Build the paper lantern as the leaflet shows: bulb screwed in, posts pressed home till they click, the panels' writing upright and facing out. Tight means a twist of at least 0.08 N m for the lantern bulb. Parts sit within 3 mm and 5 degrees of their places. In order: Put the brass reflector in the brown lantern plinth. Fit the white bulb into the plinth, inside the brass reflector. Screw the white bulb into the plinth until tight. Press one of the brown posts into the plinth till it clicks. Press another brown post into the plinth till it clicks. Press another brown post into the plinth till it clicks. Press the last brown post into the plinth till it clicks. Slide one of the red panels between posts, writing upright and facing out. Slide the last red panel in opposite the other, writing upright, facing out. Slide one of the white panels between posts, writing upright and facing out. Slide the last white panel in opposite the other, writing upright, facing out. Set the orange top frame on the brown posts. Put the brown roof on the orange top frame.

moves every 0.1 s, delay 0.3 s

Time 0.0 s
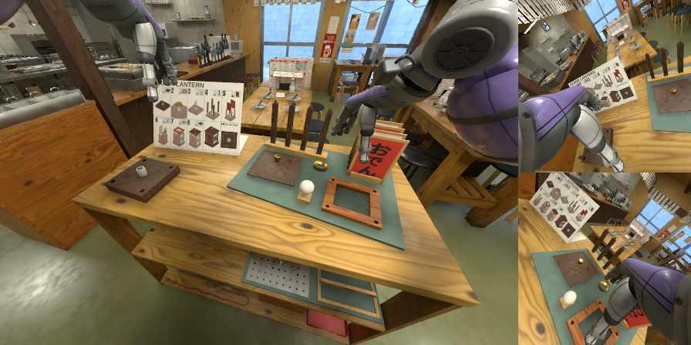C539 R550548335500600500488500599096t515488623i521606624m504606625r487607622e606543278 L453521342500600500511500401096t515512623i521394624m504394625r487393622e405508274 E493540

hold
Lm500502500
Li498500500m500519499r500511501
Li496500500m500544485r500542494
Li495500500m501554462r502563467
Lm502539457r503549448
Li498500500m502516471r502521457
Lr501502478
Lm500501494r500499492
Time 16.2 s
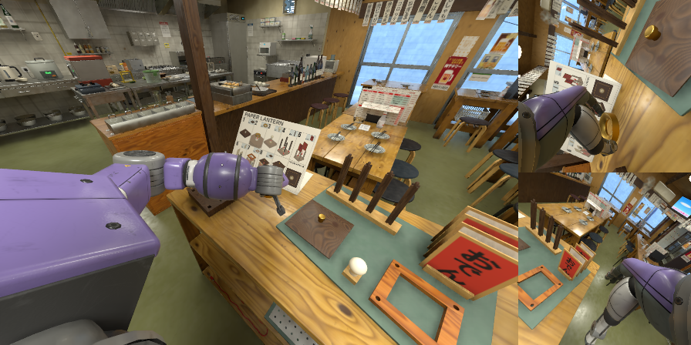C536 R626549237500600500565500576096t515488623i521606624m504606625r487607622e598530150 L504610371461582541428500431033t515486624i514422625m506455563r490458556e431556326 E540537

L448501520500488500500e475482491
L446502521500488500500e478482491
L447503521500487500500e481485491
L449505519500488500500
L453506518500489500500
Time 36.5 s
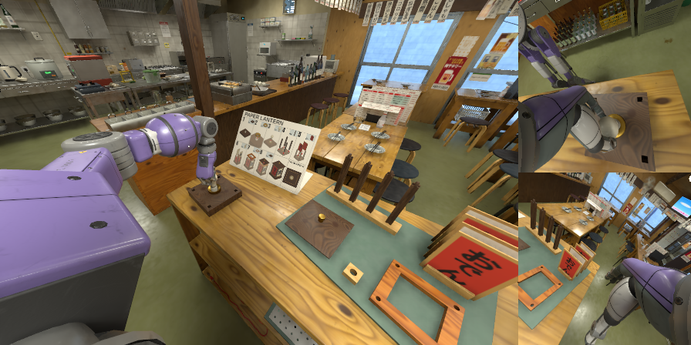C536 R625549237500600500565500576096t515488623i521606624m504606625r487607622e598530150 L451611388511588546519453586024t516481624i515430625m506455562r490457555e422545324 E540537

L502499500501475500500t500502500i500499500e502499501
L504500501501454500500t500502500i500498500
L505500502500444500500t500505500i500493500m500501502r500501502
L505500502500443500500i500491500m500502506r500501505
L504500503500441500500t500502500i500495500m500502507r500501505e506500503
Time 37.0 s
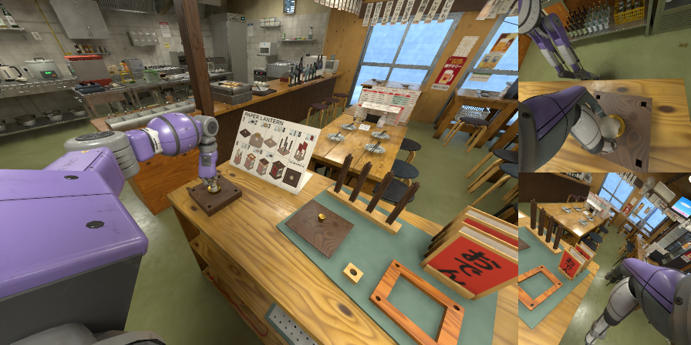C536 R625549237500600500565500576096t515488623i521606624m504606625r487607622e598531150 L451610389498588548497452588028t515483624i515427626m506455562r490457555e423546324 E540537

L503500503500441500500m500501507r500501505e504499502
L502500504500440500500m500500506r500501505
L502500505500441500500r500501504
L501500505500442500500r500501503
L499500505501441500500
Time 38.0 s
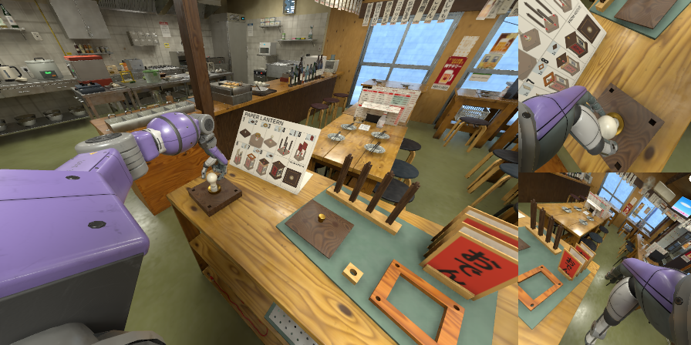C536 R625549237500600500565500576096t515488623i521606624m504606625r487607622e598530150 L452611390463588470432452444034t515487624i515419626m506457574r490460566e425546325 E540537

L495500501500441500500
L495500500500441500500
L495500499500441500500
L496500497500442500500
L497500497500442500500e495496497
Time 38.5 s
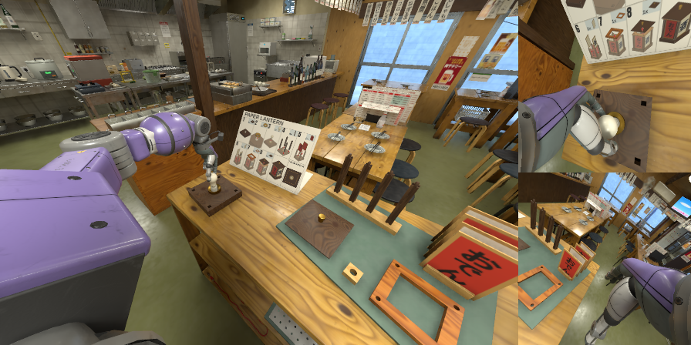C536 R625549237500600500565500576096t515488623i521606624m504606625r487607622e598530150 L451610390503588452506452412034t515487624i515419626m506457574r490460566e422545324 E540537

L497500496500442500500
L498500496500441500500
L498500495500441500500
L500500495500441500500
L501500495500441500500
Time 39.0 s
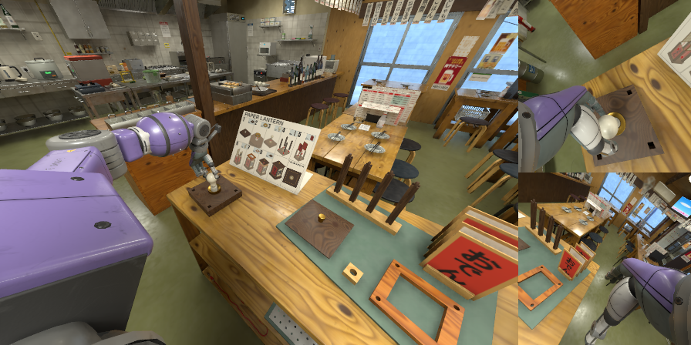C536 R625549237500600500565500576096t515488623i521606624m504606625r487607622e598530150 L451610390543588479579452462034t515487624i515419626m506457574r490460566e418544322 E540537

L502501496500445500500e505501503
L501500498500464500500
L501500499
hold
L500500500
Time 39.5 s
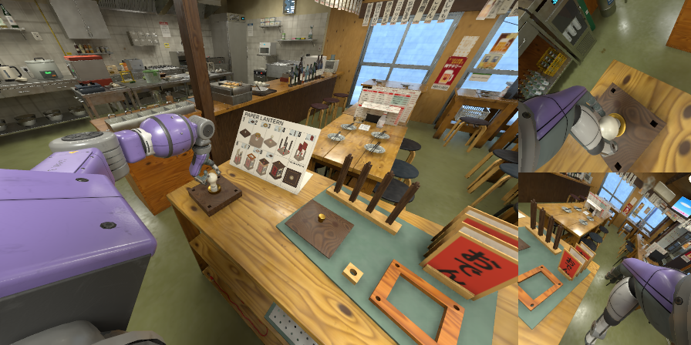C536 R625549237500600500565500576096t515488623i521606624m504606625r487607622e598530150 L451610389540588527573452549034t515487624i515419626m506457574r490460566e419545322 E540537

Lt500497500i500503500
L500500501500501500500t500492500i500508500
L500500501500502500500t500499500i500502500
L499500501500504500500t500494499i500506499m500500499r500500499
L499499501500508500500t500499500i500503500m500499500r500500501
L499500503500524500500t500496500i500505500
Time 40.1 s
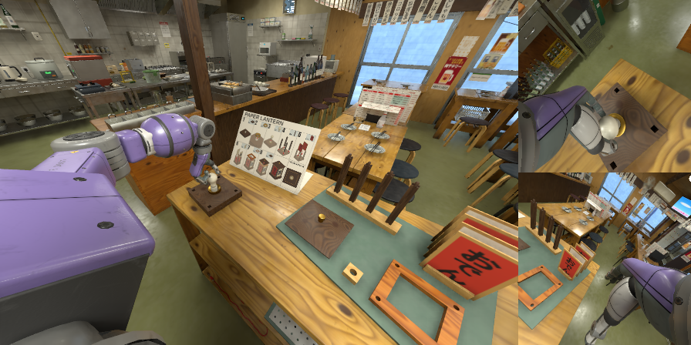C536 R625549237500600500565500576096t515488623i521606624m504606625r487607622e598530150 L451611389539588527572452550029t515484624i515423626m506457574r490460566e420545322 E540537

L499500504500541500500t500498500i500503500
L499500505500552500500t500492499i501509498m500500498r500500498
L500500505500557500500t501486497i502516496m500500497r500500497
L502500505500558500500t500484497i502517496m500500497r500500497
L503500504501559500500t501483496i502518496m500500497r500500497
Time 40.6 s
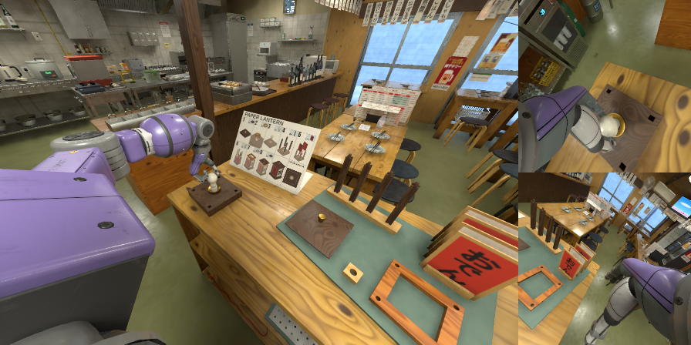C536 R625549237500600500565500576096t515488623i521606624m504606625r487607622e598530150 L451610390547588508587452515024t516480624i515426626m506456574r490460567e419544322 E540537

L504500504501560500500m500500497r500500497
L504500503500559500500m500500497r500500497e504498503
L505500502500559500500m500500497r500500497
L505500501500559500500
L505500500500559500500t500484497m500500497r500499497
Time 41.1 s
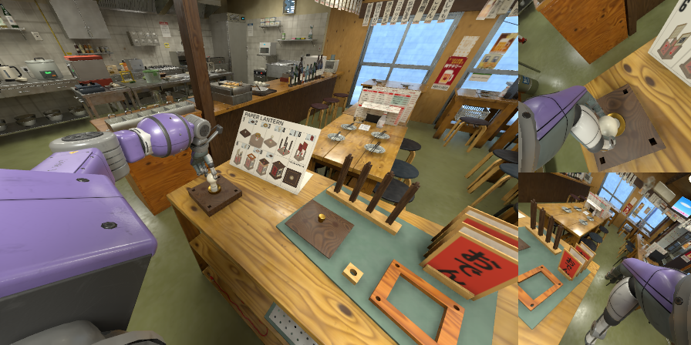C536 R625549237500600500565500576096t515488623i521606624m504606625r487607622e598530150 L451611390530588463556453432022t516479624i515428625m506456569r490460561e420545323 E540537

L505500499500560500500
L505500497500560500500m500500497r500499498
L505500496500559500500
L503500496500559500500m500499498r500499499
L502500495499559500500e507500504
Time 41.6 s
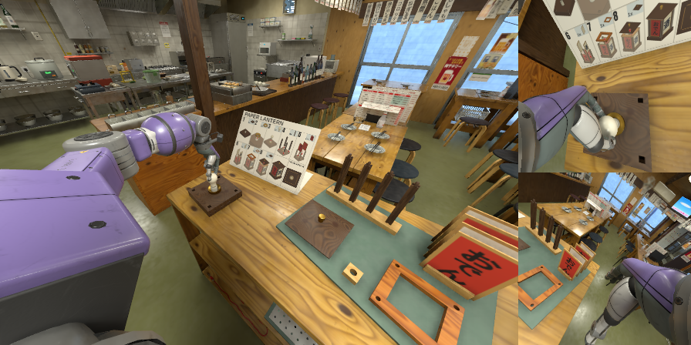C536 R625549237500600500565500576096t515488623i521606624m504606625r487607622e598530150 L452611390482588456467453418022t515479624i515428625m506456565r490459557e424546324 E540537

L502500495499560500500e506499503
L501500495500559500500e504500502
L499500494500558500500e501500500
L498500495500559500500e500499500
L497500495500559500500
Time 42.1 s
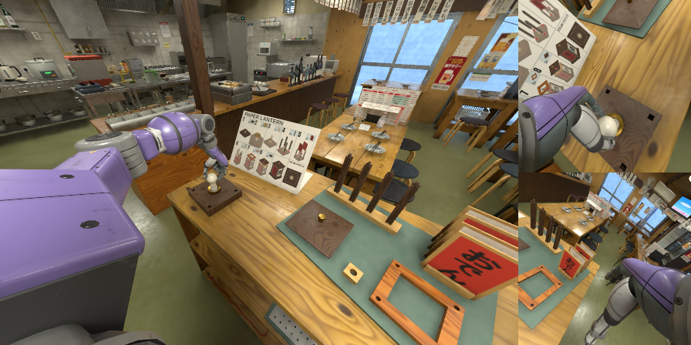C536 R625549237500600500565500576096t515488623i521606624m504606625r487607622e598530150 L452611390454588490414453480023t514479624i515428625m506455562r490458556e426546326 E540537

L496500496500559500500
L495500497500560501500
L495500498500559501500
L495500499500558500500
L495500500500556500500
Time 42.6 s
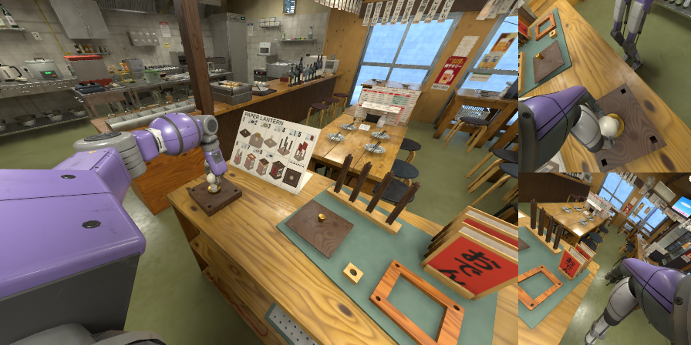C536 R625549237500600500565500576096t515488623i521606624m504606625r487607622e598530150 L452611389469588536441453565023t515479624i515428625m506455562r490458556e425546325 E540537

L497500500500535500500
L499500500500513501500t502483496r500499500
hold
L500500500500500500500
hold
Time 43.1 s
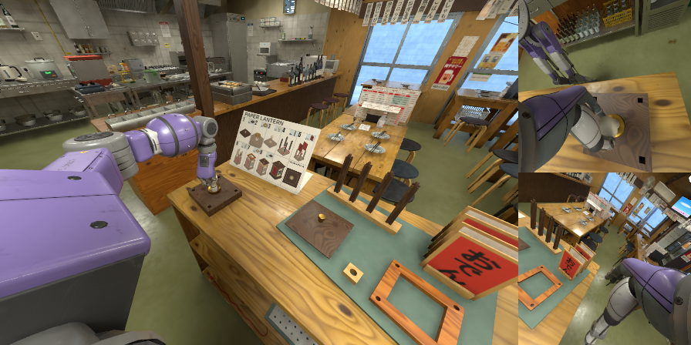C536 R625549237500600500565500576096t515488623i521606624m504606625r487607622e598530150 L451611389510588547517452586023t515479624i515428625m506455562r490458556e422546324 E540537

hold
L501500499t501487497i502513497
L501500499500499500500t500496499i500504499
L501500499500498500500t500501500i500499500
L501499500500493500500i500498500
L503499500500475500500t500501500i500498500e504499503
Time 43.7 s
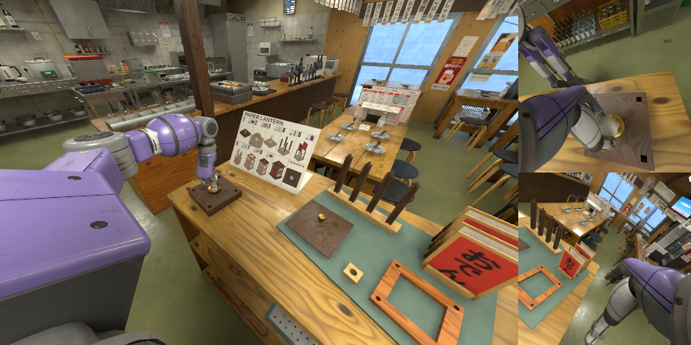C536 R625549237500600500565500576096t515488623i521606624m504606625r487607622e598530150 L451611389511588546519452586023t515479624i515428625m506455562r490457556e422546324 E540537

L505500500500454500500t500501500i500498500
L505500501500444500500t500505500i500495500m500501502r500501501
L505500502500442500500t500505500i500494500m500501506r500502505
L504500503500441500500r500503507
L503500504500442500500m500500506r500502506
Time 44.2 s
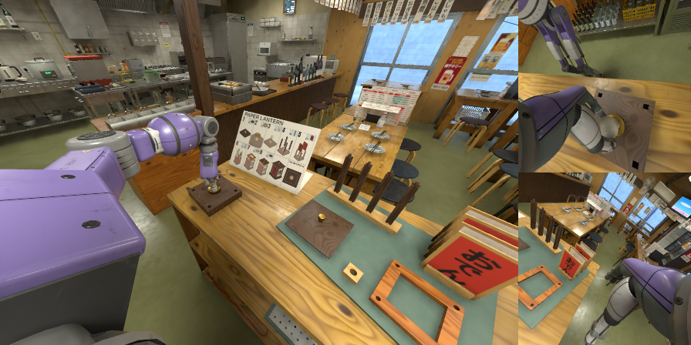C536 R625549237500600500565500576096t515488623i521606624m504606625r487607622e598530150 L452611389493588547488452587027t515482624i515425625m506455562r490457556e424546325 E540537

L502500504500442500500m500500506r500501505e502498501
L502500505500440500500r500500503
L500500505500441500500m500500503
L499500505500442500500
L498500505501442500500
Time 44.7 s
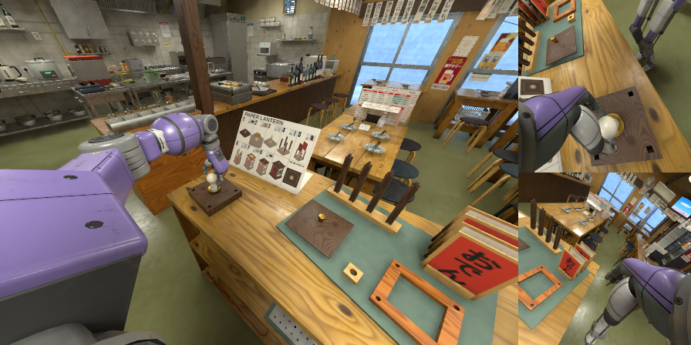C536 R625549237500600500565500576096t515488623i521606624m504606625r487607622e598530150 L452611389456588518418452533034t515487624i515420625m506456571r490460564e427547326 E540537

L498500504501442500500
L497500503500442500500
L496500503500440500500e491494496
L495500502501441500500
L495499501501441500500
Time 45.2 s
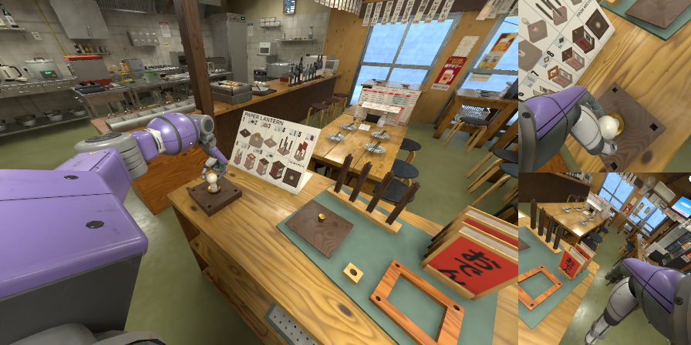C536 R625549237500600500565500576096t515488623i521606624m504606625r487607622e598530150 L452611390466588466438452438034t515487624i515420625m506456574r490460566e425547325 E540537

L495500500500441500500
L495500499500441500500
L496500498500441500500
L496500497500441500500
L497500496500442500500
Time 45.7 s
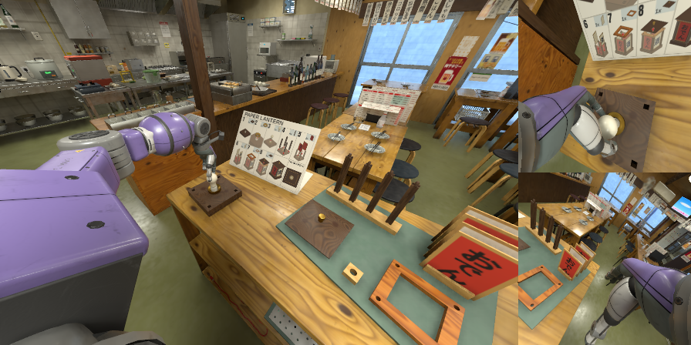C536 R625549237500600500565500576096t515488623i521606624m504606625r487607622e598530150 L451611390507588453515453413034t515487624i515420625m506456574r490460566e421545323 E540537

L498500495500441500500
L499500495500441500500e500497500
L500500495500440500500
L501500496500441500500
L502501495500446500500
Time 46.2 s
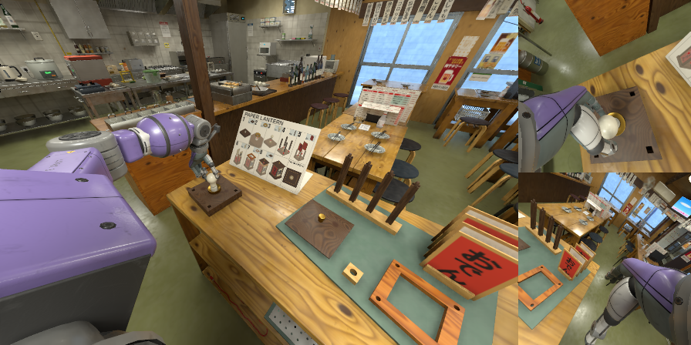C536 R625549237500600500565500576096t515488623i521606624m504606625r487607622e598530150 L451611389546588488586453479034t515487624i515420625m506456574r490460566e418544322 E540537

L501500497500464500500
hold
hold
L500500500500500500500
hold
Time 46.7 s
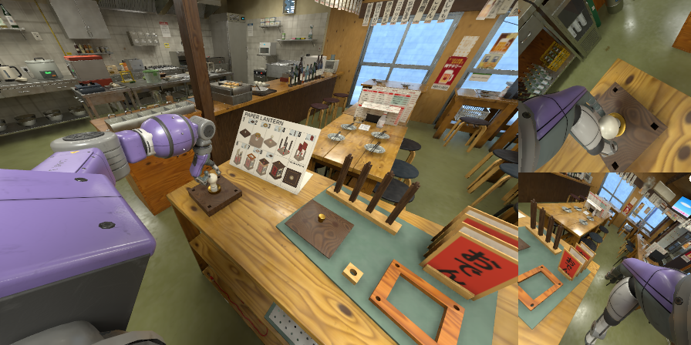C536 R625549237500600500565500576096t515488623i521606624m504606625r487607622e598530150 L451611389540588527573452549034t515487624i515420625m506456574r490460566e419545322 E540537

hold
L499501501500501500500t500497500i500503500
L499501502500503500500t500491500i500509500
L499500501500504500500t500498500i500502500
L500500501500508500500t500493499i501507499m500500499r500500499
L499500502500523500500t500497500i500504500m500500501r500500501
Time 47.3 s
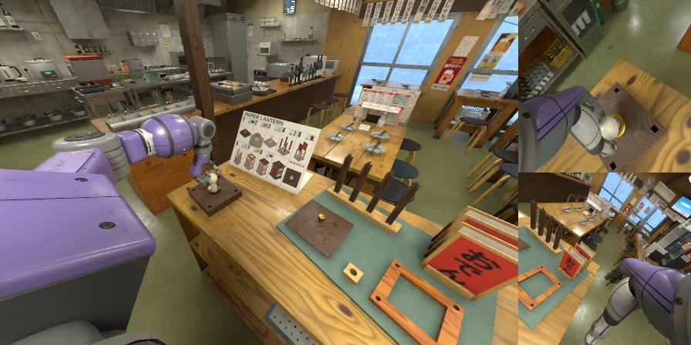C536 R625549237500600500565500576096t515488623i521606624m504606625r487607622e598530150 L451611389539588527572452550032t515485624i515421625m506456574r490460566e420545322 E540537

L499500504500541500500t500496500m500500501r500500501
L499500505500552500500i500504500m499500500
L500500505500557500500t500490498i501510498m500500497r500500497
L501500505500559500500t501484496i503516496
L503500505500560500500i502516496m500500497r500500497e501497501
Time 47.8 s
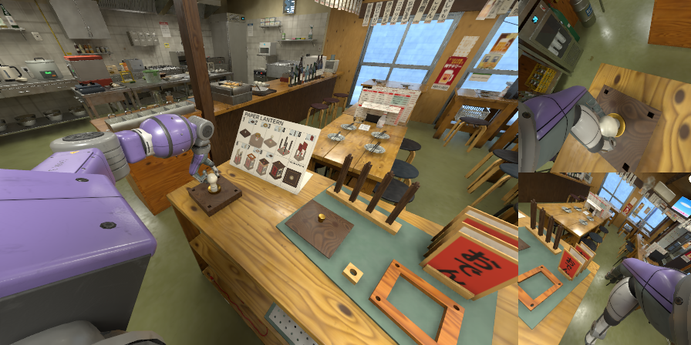C536 R625549237500600500565500576096t515488623i521606624m504606625r487607622e598530150 L451611390547588503588452507024t515480624i515427626m506456574r490460566e419545322 E540537

L504500504501559500500t500483496i502517496m500500497r500500497
L504500503501558500500m500500497r500500497
L505500502500560500500t501483497m500500497r500500497
L505500501500560500500
L505500500500558499500i502518496m500500497r500499497
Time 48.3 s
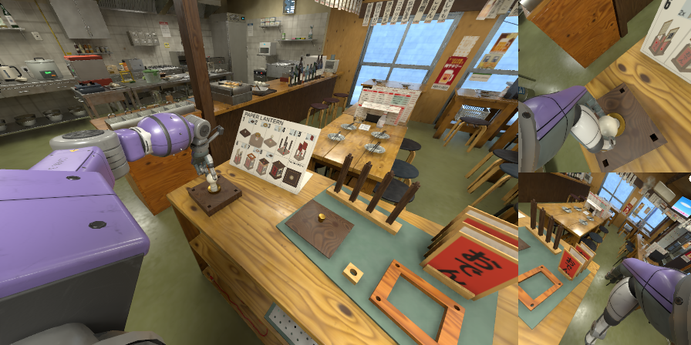C536 R625549237500600500565500576096t515488623i521606624m504606625r487607622e598530150 L451611390530588464556453432022t515479624i515428625m506456570r490460562e419544322 E540537

L505500499500560500500
L505500498500560500500m500500497r500499498
L505501497500559500500e509500505
L504500496500560500500i503518496m500499498r500499499
L503500495500560500500
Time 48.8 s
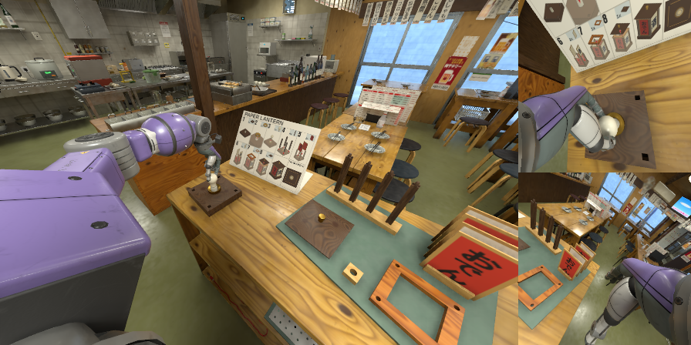C536 R625549237500600500565500576096t515488623i521606624m504606625r487607622e598530150 L452611390482588456468453418022t515478624i514428625m506456565r490459558e423546324 E540537

L502501494500559500500
L500500494500558500500
L499500494499559500500
L498500495499560501500
L497500495500558501500
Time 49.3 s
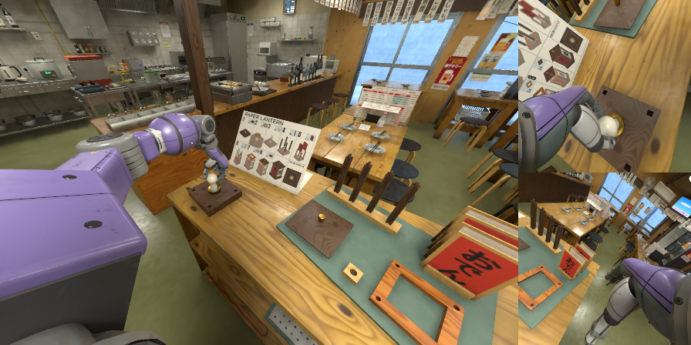C536 R625549237500600500565500576096t515488623i521606624m504606625r487607622e598530150 L452612390453588495413453488022t515479624i515428625m506455563r490458556e426547326 E540537

L496500496500560500500e496496499
L495500497500559500500e495495499
L495500498500558500500e494496498
L495500499500559500500e493497497
L495500500500555500500e493497497
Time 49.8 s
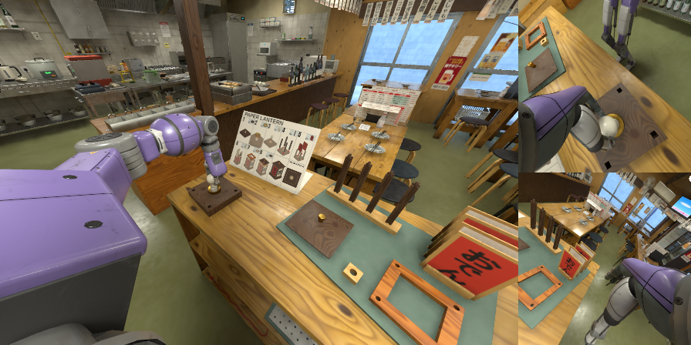C536 R625549237500600500565500576096t515488623i521606624m504606625r487607622e598530150 L452612389473588539448453571022t515479624i515428625m506455563r490458556e426547325 E540537

L497500500500536500500
L499500500500514500500
hold
hold
Lt500487497i502513497r500499499
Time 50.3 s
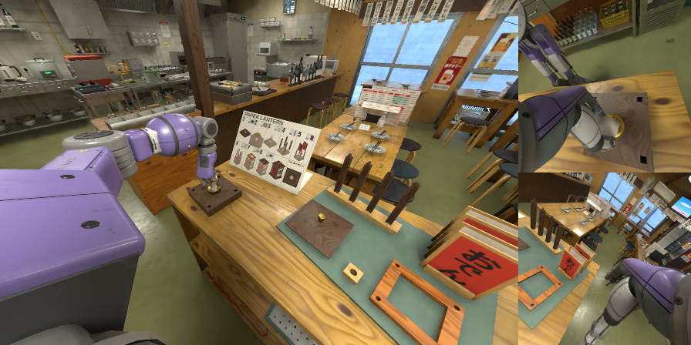C536 R625549237500600500565500576096t515488623i521606624m504606625r487607622e598530150 L451611389511588546519453586023t515479624i515428625m506455563r490458556e422545324 E540537

L500500500500499500500t500495499i501504499r500499500
L500500500500498500500t500501500i500499500r500501500
L501500500500494500500t500501500i500499500r500501501
L503500500500475500500t500502500i500498500
L504500500500454500500i500498500
L505500501500444500500t501505500i500495500m500500502r500500501
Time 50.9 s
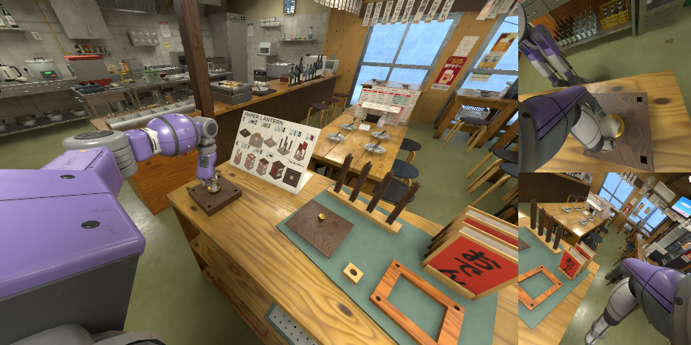C536 R625549237500600500565500576096t515488623i521606624m504606625r487607622e598530150 L451611389509588546516453587025t515481625i515427625m506455563r490458556e423545324 E540537

L505500502500442500500t500505500i500494500m500501505r500501505
L505500503500441500500i500496500m500500506r500502506
L504500503500442500500m500500506r500501506e505499503
L502500504500441500500m500500505r500501504
L501500505500441500500m500501504r500500503
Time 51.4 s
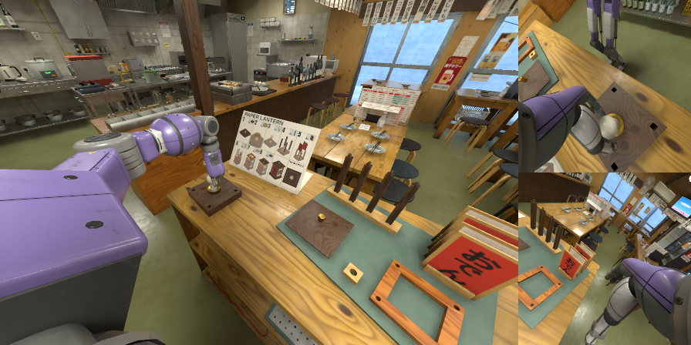C536 R625549237500600500565500576096t515488623i521606624m504606625r487607622e598530150 L452611389467588534439453563033t515486624i515420625m506456568r490459561e426547326 E540537

L500501505500441500500m500501503
L500500505500442500500
L498499504500442500500
L497500504500442500500
L497500504501441500500e491495496
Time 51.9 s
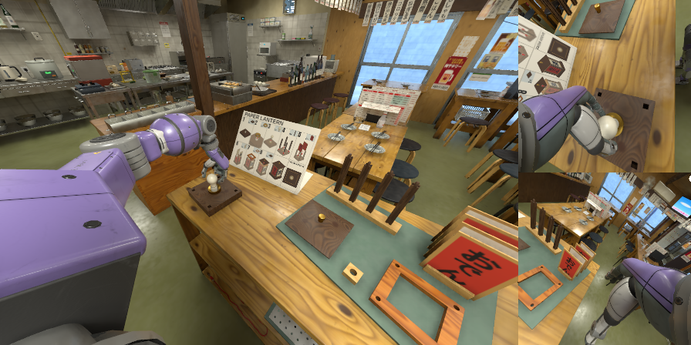C536 R625549237500600500565500576096t515488623i521606624m504606625r487607622e598530150 L452612390454588488415452478034t515487624i515420625m506457574r490460566e427547326 E540537

L496500503501442500500e490493496
L495499502501441500500
L495500501500441500500
L495500500500440500500
L496500499500445500500
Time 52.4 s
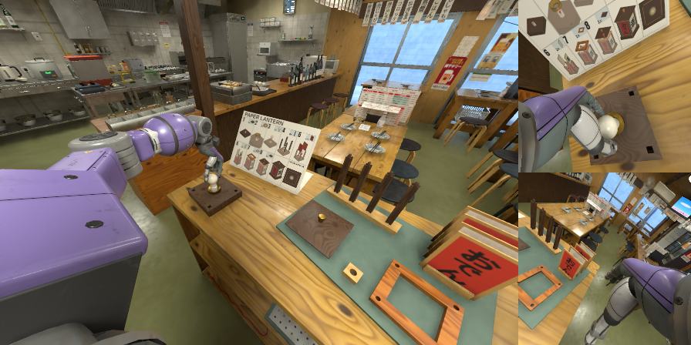C536 R626549237500600500565500576096t515488623i521606624m504606625r487607622e598531150 L451612390482588456468453418034t515487624i515420625m506457574r490460566e424546325 E540537

L497500499500464500500
hold
L500500500
L500500500500500500500
hold
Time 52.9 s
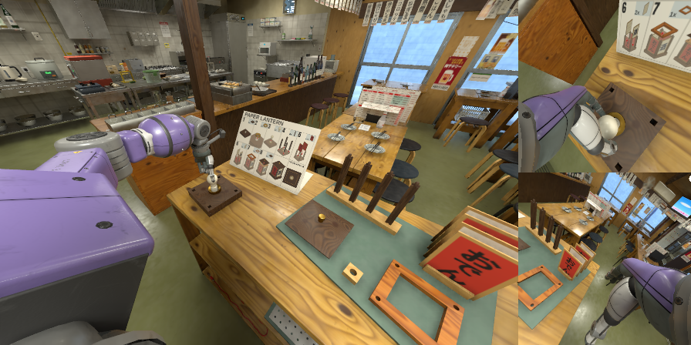C536 R626549237500600500565500576096t515488623i521606624m504606625r487607622e598530150 L451612390522588458541453422034t515487624i515420625m506457574r490460566e420545323 E540537

L500500500t500497500i500503500
L501500500500501500500t500491500i500508500
L501500500500503500500t500498500i500502500
L501500500500504500500t501493499i501507499m500500499r500500499
L501500500500507500500t500497500i500501500m500499500r500500501
L502500501500521500500t500496500i500499500
L504500501500535500500t500498500i500503500r500500501
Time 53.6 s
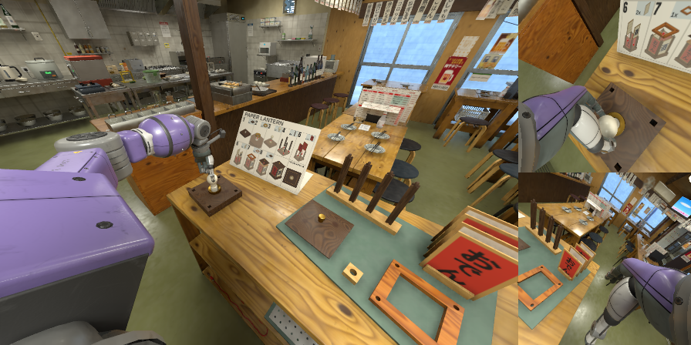C536 R626549237500600500565500576096t515488623i521606624m504606625r487607622e598530150 L451612390521588457539453421026t515482624i515424625m506457574r490460566e420545323 E540537

L505500500500545500500t500492498i501511498m500500498r500500497
L504500500500549500500t501485497i502517497m500500497
L504500499500552500500t501485497i502517497m500500497r500500497e507500504
L504500498500552500500t501483496i502517496m500500497r500500497e507499504
L504500497500551500500m500500497r500500497
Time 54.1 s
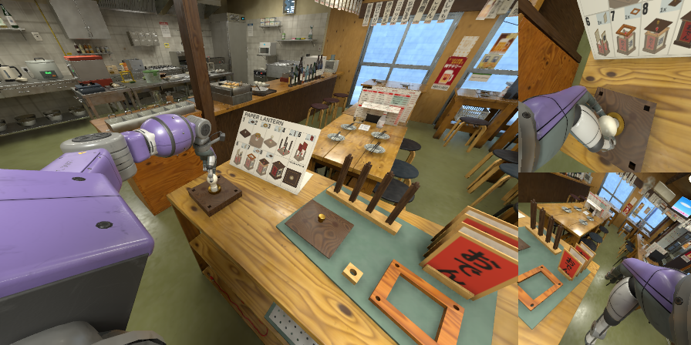C536 R625549237500600500565500576096t515488623i521606624m504606625r487607622e598530150 L452612390500588453501453412023t516479624i515426625m506456574r490460566e422546324 E540537

L503500497500551500500m500500497r500500497
L503500496499552500500t500483496m500500497r500500497
L502500496499552500500
L501500496500551500500m500500497r500499497
L501500495500550500500
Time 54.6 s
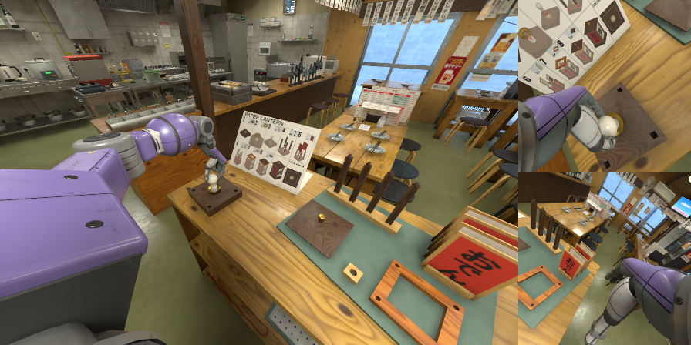C536 R626549237500600500565500576096t515488623i521606624m504606625r487607622e598530150 L452612390459588476425453454022t516478624i515427625m506456568r490460560e426547326 E540537

L500500496500539500500t501483496m500500497
L500500498499526500500m500499498r500499499
L500500498500519500500
L500501498500518500500
L500501498500517500500
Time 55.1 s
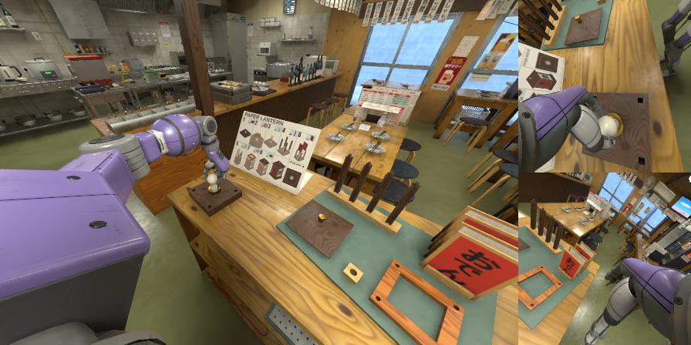C536 R626549237500600500565500576096t515488623i521606624m504606625r487607622e598530150 L452612389454588511414453519022t515478624i515428625m506456564r490459557e427548326 E540537

L500501498500517501500e500497502
L500500498500517501500
L500500499499518500500
L499500499499518500500
L499500498500518500500
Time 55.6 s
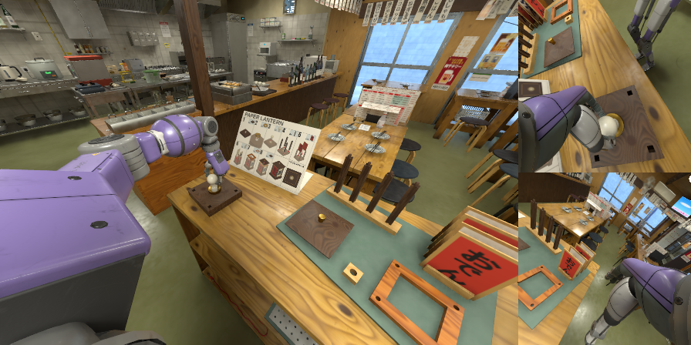C536 R625549237500600500565500576096t515488623i521606624m504606625r487607622e598530150 L452612389460588525425452546023t516479624i515428625m506455563r490458556e427547326 E540537

L499500498500518500500
L499500498500518500500
L499500499500518500500t498482496i502515497r500499500
L499500499500517500500
L499500498500517501500
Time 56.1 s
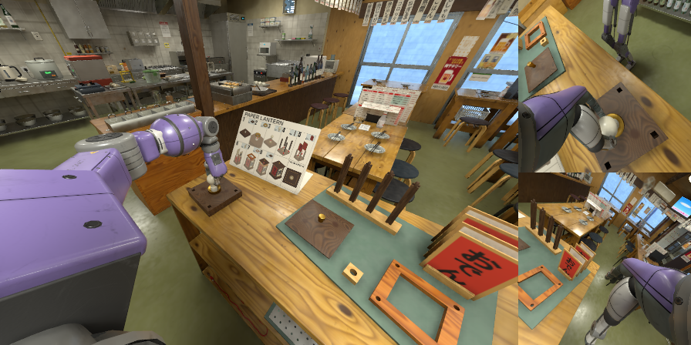C536 R625549237500600500565500576096t515488623i521606624m504606625r487607622e598530150 L452612389470588537444453568023t517479624i515428625m506455563r490458556e426547325 E540537

L499500498500517501500
L499500499499513500500
L499500499499509500500t496483496
L500500499500507501500
L500501499500506501500t494483496
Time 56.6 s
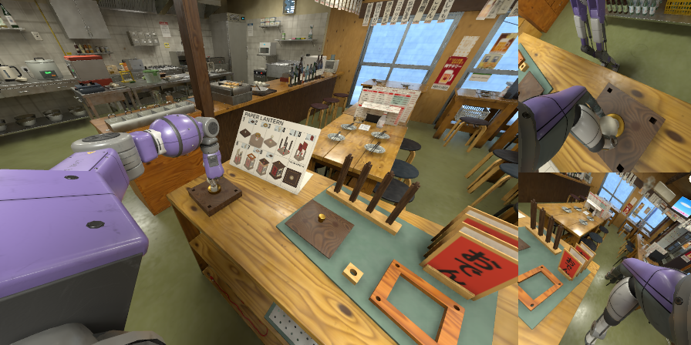C536 R625549237500600500565500576096t515488623i521606624m504606625r487607622e598530150 L452612389483588545467452581023t518479624i514428625m506455563r490457556e425547325 E540537

L500501500500506500500
L501500500500506500500
L501500500500506500500
L501501500500506500500
L500501500500506501500
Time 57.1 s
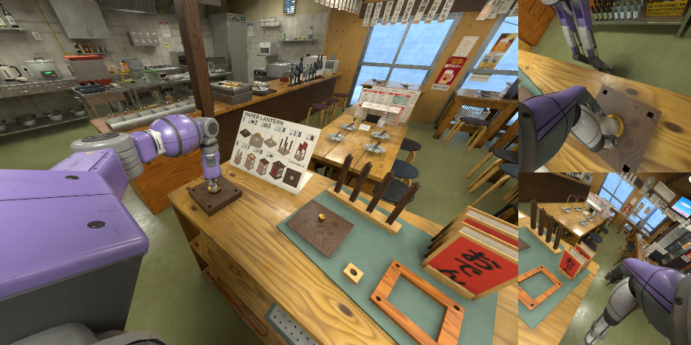C536 R625549237500600500565500576096t515488623i521606624m504606625r487607622e598530150 L451612389489588546478453585022t519479624i515429625m506455563r490457556e424546325 E540537

L500500500500506501500t493483496i503515497
L500500500500507500500
L501501500500507500500
L501501500500506500500
L500500500500506500500
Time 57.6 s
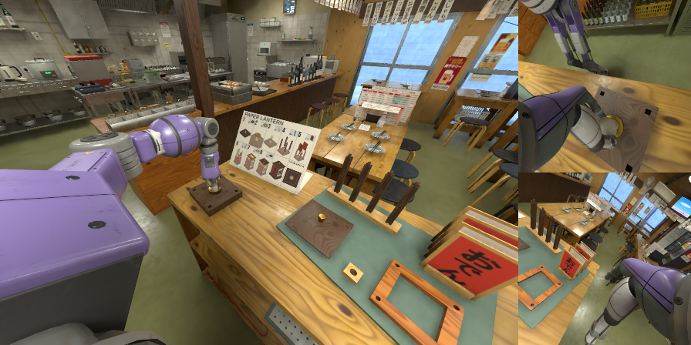C536 R625549237500600500565500576096t515488623i521606624m504606625r487607622e598530150 L451612389494588547487453587022t518479624i515429625m506455563r490457556e424546325 E540537

L500500500500506500500
L501501500500506501500t498483496
L501501500500506500500
L501500500500507500500
L501500500500511500500
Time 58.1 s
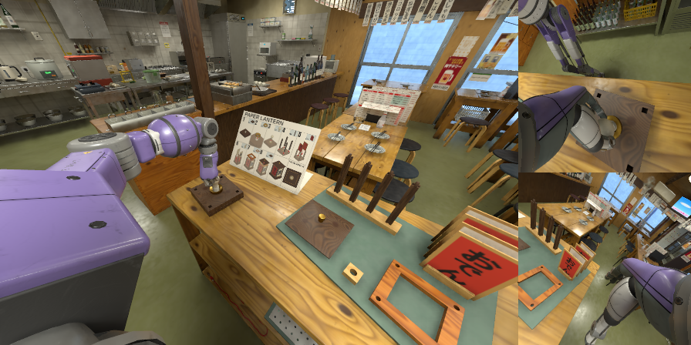C536 R625549237500600500565500576096t515488623i521606624m504606625r487607622e598530150 L451612389499588547497453588020t514478624i516431625m506455563r490457556e424546324 E540537

L501501500500514500500
L500501500501511500500
hold
L502501499500501500500
Lt500482496i501513497
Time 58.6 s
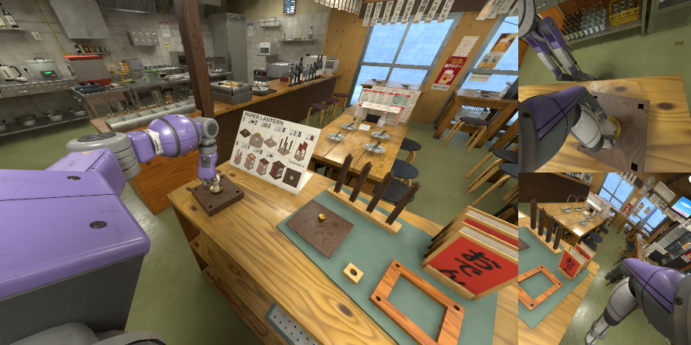C536 R625549237500600500565500576096t515488623i521606624m504606625r487607622e598530150 L451612389507588546512453587019t515477624i516431625m506455563r490457556e423546324 E540537

Lt500486497i501510498
L502500499500499500500t500495499i500503499
Lt500501500i500499500
L502500500500498500500i500498500
L502500500500493500500t499501500i500498500
L504500500500474500500t499502500i500498500e504499502
